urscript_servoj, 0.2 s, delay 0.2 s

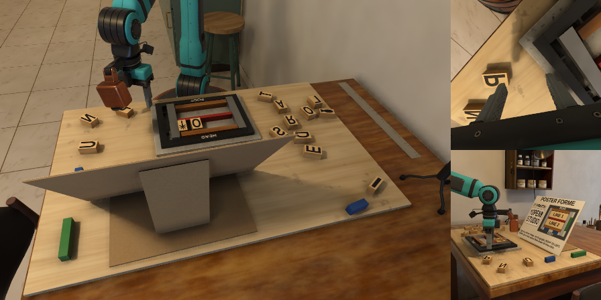R joints 11 -11 119 1 71 0, 525 -90 79, 0 1 -100, 20 98 1, 64. Camera 1215 202 593, -70 -2 -71, -6 100 3
servoj([0.1975, -0.1849, 2.0745, 0.0113, 1.2476, -0.0030])
rq_move(107)

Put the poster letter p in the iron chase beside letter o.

servoj([0.3213, -0.1813, 2.0815, 0.0006, 1.2381, 0.0324])
